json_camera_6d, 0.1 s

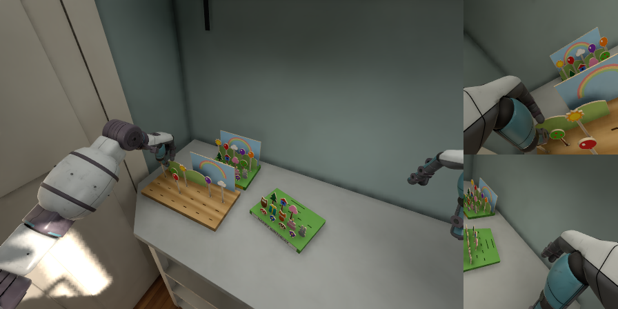R 444 102 462, 0 79 61, 13 -60 79, 119, tips 21 -14 152, 30 130 154, 6 130 155. L -255 22 866, 5 70 71, -34 68 -65, 3, tips 21 -41 153, 24 -75 155, 9 -54 93. Base. Head 7 37. Camera 685, 0 -79 -61
{"right": {"position": [0.444, 0.102, 0.462], "rotation": [-0.992, -0.078, 0.101, 0.127, -0.603, 0.788], "gripper": 0.119, "thumb": [0.021, -0.014, 0.152], "index": [0.030, 0.130, 0.154], "middle": [0.006, 0.130, 0.155]}, "left": {"position": [-0.255, 0.022, 0.866], "rotation": [0.939, 0.208, -0.273, -0.340, 0.681, -0.649], "gripper": 0.003, "thumb": [0.021, -0.041, 0.153], "index": [0.024, -0.075, 0.155], "middle": [0.009, -0.054, 0.093]}, "base": [0.000, 0.000, 0.000], "head": [0.127, 0.652]}

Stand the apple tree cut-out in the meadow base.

{"right": {"position": [0.445, 0.102, 0.462], "rotation": [-0.992, -0.077, 0.101, 0.127, -0.602, 0.788], "gripper": 0.119, "thumb": [0.021, -0.014, 0.152], "index": [0.030, 0.130, 0.154], "middle": [0.006, 0.130, 0.155]}, "left": {"position": [-0.255, 0.027, 0.869], "rotation": [0.941, 0.207, -0.267, -0.335, 0.684, -0.648], "gripper": 0.003, "thumb": [0.021, -0.041, 0.153], "index": [0.024, -0.076, 0.155], "middle": [0.009, -0.054, 0.093]}, "base": [0.000, 0.000, 0.000], "head": [0.127, 0.652]}
